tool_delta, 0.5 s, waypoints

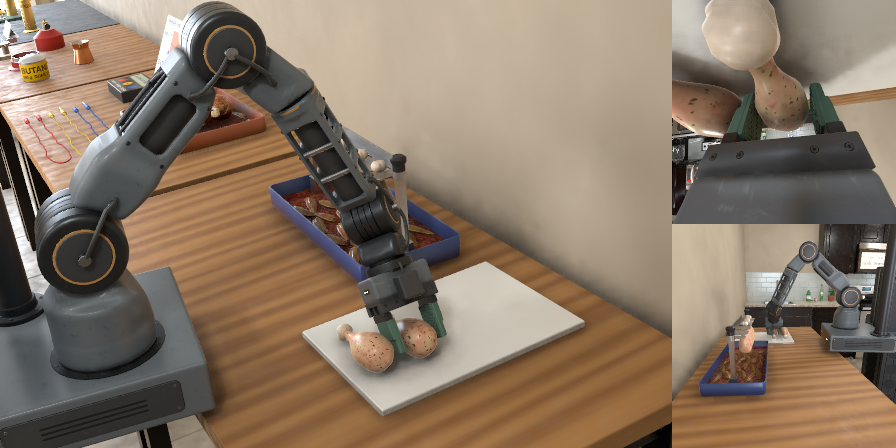R 48 696 1033, 27 83 -49, 88 0 48, 58. Base. Camera 734, -4 44 90, 100 10 0

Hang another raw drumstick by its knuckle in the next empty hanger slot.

R500500500499500499492 B500500500
